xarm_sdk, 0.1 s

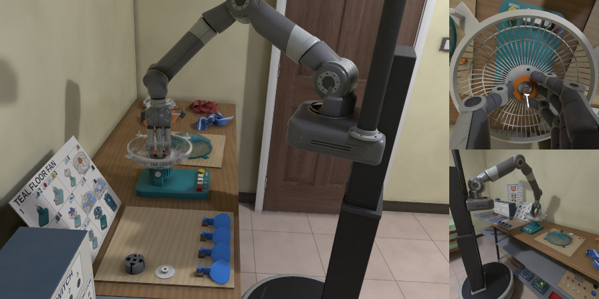R 660 59 161, -4 3 -100, -51 86 5, 44, tips 0 -32 175, 30 20 176, 0 35 179, -30 19 176. Base. Camera -50 1240 805, 32 -85 -42, -93 -37 6
arm.set_servo_cartesian([659.5, 58.5, 160.9, 177.1, -1.2, -149.3])
arm.set_gripper_position(243)
arm.move_thumb(0.0, -31.6, 175.4)
arm.move_index(30.3, 20.3, 176.0)
arm.move_middle(0.0, 35.2, 179.0)
arm.move_ring(-30.3, 18.8, 175.9)
base.move(0.0, 0.0, 0.0)

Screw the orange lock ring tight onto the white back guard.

arm.set_servo_cartesian([658.6, 57.8, 159.8, 177.1, -1.1, -176.8])
arm.set_gripper_position(160)
arm.move_thumb(0.0, -9.1, 168.4)
arm.move_index(30.3, 13.4, 173.2)
arm.move_middle(0.0, 11.0, 171.9)
arm.move_ring(-30.3, 12.9, 174.5)
base.move(0.2, 0.0, 0.0)
